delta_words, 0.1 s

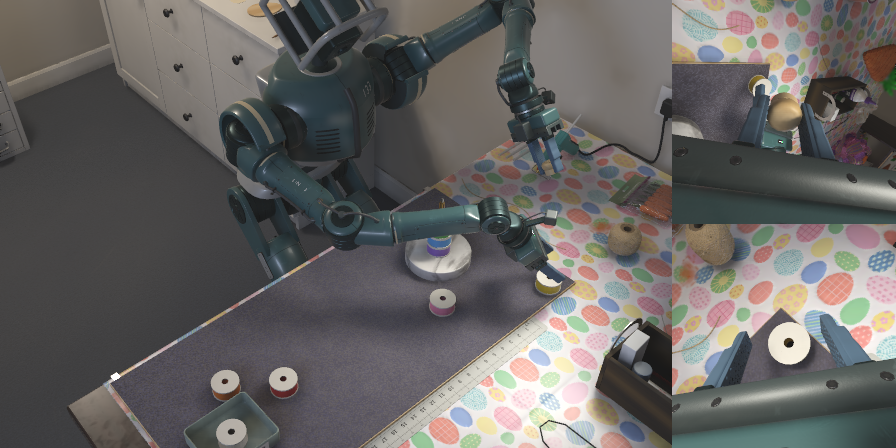R 428 1221 1200, 69 73 6, 9 0 -100, 76. L 426 1065 1332, 37 79 -48, 49 -61 -63, 32. Base. Camera 1306, -2 67 74, 100 3 0

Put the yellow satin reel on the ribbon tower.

R right 1 down 17 away 1 tipaway 0 L close 11 B500500500
